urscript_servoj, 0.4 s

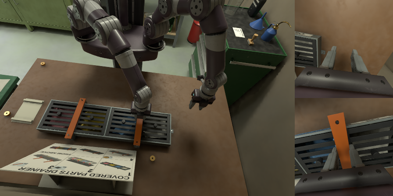R joints -43 52 30 52 0 46 44, 434 160 75, 1 0 -100, 1 100 0, 32. L joints 39 29 25 94 0 32 -40, 370 445 146, 0 0 -100, 0 100 0, 42. Torso joints 812. Base. Camera 770 166 812, -53 3 -85, -8 99 8
servoj([-0.7536, 0.9096, 0.5168, 0.9052, -0.0073, 0.8012, 0.7734]) # right
rq_move(169) # right
servoj([0.6886, 0.5050, 0.4287, 1.6417, -0.0003, 0.5652, -0.6933]) # left
rq_move(141) # left
set_torso([0.812])
set_base([0.000, 0.000, 0.0000])

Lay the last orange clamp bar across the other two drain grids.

servoj([-0.7542, 0.9201, 0.5194, 0.9008, -0.0091, 0.7903, 0.7750]) # right
rq_move(196) # right
set_base([0.000, 0.000, -0.0001])
